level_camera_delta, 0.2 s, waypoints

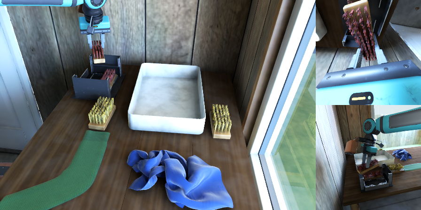R -242 421 991, -9 96 28, -96 -1 -27, 37. Base. Camera 587, 2 59 81, 100 -3 0

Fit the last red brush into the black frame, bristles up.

R493499482499522500463 B500500500
